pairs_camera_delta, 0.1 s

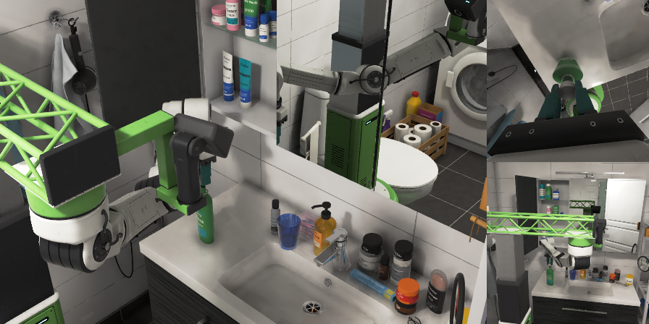R -121 47 2002, 2 84 54, 53 45 -72, 29. Camera 1344, -2 -84 -54

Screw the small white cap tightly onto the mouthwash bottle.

position x=+0 y=+1 z=+1 rotation rx=+0.1 ry=+0.1 rz=+0.0 grip=-28
